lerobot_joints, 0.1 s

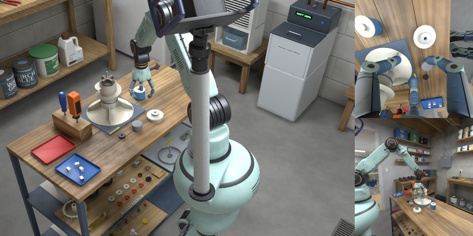R joints 35 34 103 5 38 -160, 406 -288 928, 0 0 -100, -52 85 -1, 60, tips 0 -39 146, 33 19 147, -33 19 147. Torso joints 311. Base. Camera -331 1098 2045, 29 -72 -63, -92 -40 3
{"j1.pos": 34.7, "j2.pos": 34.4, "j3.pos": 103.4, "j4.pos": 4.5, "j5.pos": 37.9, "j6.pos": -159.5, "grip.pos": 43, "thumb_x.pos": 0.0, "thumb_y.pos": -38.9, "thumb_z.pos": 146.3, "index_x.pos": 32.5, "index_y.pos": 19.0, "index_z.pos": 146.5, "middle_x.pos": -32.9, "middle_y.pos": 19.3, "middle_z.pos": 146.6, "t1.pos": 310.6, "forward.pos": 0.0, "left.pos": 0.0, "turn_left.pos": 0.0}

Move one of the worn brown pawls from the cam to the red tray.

{"j1.pos": 31.5, "j2.pos": 32.7, "j3.pos": 97.3, "j4.pos": 3.6, "j5.pos": 45.7, "j6.pos": -158.8, "grip.pos": 29, "thumb_x.pos": 0.0, "thumb_y.pos": -28.1, "thumb_z.pos": 146.3, "index_x.pos": 22.5, "index_y.pos": 13.0, "index_z.pos": 146.5, "middle_x.pos": -22.9, "middle_y.pos": 13.3, "middle_z.pos": 146.5, "t1.pos": 310.6, "forward.pos": 0.0, "left.pos": 0.1, "turn_left.pos": 0.0}
